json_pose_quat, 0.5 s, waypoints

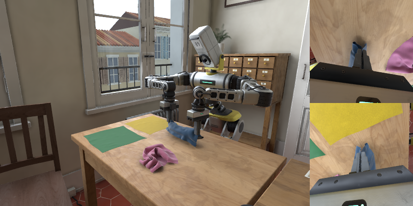R 425 -63 821, 0 0 -100, -98 19 0, 3. L 468 170 821, 0 -1 -100, 98 -20 0, 3. Base. Camera 1269 690 1210, -67 -70 -24, -72 69 -1
{"right": {"position": [0.425, -0.063, 0.821], "rotation": [0.002, 0.637, -0.771, 0.001], "gripper": 0.003}, "left": {"position": [0.468, 0.170, 0.821], "rotation": [0.003, 0.774, 0.633, -0.002], "gripper": 0.003}, "base": [0.000, 0.000, 0.000]}

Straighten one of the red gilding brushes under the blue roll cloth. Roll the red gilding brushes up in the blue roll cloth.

{"right": {"position": [0.421, -0.061, 0.843], "gripper": 0.004}, "left": {"position": [0.463, 0.170, 0.842], "rotation": [0.002, 0.774, 0.633, -0.003], "gripper": 0.000}}
